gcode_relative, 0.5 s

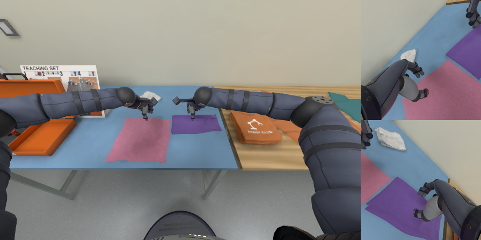R 609 -88 77, 2 0 -100, 100 6 2, 41, tips 15 19 124, 24 75 126, 7 75 125, -10 40 66, -21 39 59. L 621 148 77, 2 0 -100, -98 19 -2, 41, tips 15 -19 124, 24 -74 125, 6 -75 125, -10 -40 66, -21 -39 59. Base. Head -3 46. Camera 131 -4 532, 70 -4 -72, -5 -100 0

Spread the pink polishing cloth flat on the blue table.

T1 G91 G1 X-52.0 Y86.8 Z-1.6 A0.0 B0.5 C-0.7 S45.3
T1 M100 (thumb) 0.9 -1.6 0.0
T1 M100 (index) 0.0 2.3 0.0
T1 M100 (middle) 0.0 1.2 0.0
T2 G91 G1 X-48.1 Y85.4 Z-2.1 A-0.1 B0.2 C-0.4 S45.1
T2 M100 (thumb) -0.2 2.3 0.0
T2 M100 (index) 0.1 -3.1 0.0
T2 M100 (middle) 0.1 -2.4 0.1
